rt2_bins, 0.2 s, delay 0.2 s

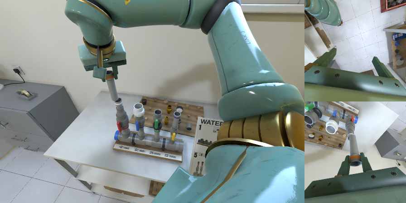R 471 -224 442, 43 -19 -88, 39 92 -1, 30. L 212 580 529, 0 0 -100, 0 100 0, 110. Base. Head -46 40. Camera 107 -61 641, 53 -55 -64, -72 -70 0

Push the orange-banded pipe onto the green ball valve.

0 128 128 128 128 128 128 255 128 128 128 128 128 128 0 102 109 122 128 128
